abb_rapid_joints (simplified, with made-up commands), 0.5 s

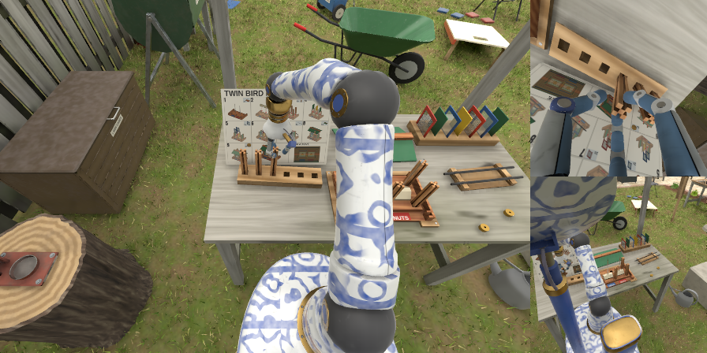R joints 2 42 22 84 -18 57 -62, 582 112 965, 0 0 -100, 6 100 0, 27, tips 0 -28 147, 17 7 147, -16 7 147. Torso joints 578. Base. Head 0 54. Camera 13 151 1593, 59 0 -81, 0 -100 0
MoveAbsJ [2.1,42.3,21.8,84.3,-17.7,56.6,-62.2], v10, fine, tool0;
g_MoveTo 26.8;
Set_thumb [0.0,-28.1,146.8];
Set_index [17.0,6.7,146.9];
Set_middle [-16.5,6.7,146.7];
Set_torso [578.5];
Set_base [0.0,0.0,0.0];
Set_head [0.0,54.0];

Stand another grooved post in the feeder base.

MoveAbsJ [10.5,35.6,22.9,87.0,-15.5,60.1,-70.8], v200, fine, tool0;
g_MoveTo 12.0;
Set_thumb [0.0,-28.7,146.9];
Set_index [8.3,6.1,143.7];
Set_middle [-7.7,5.1,143.7];
Set_base [-0.1,0.1,0.0];
Set_head [0.1,54.0];
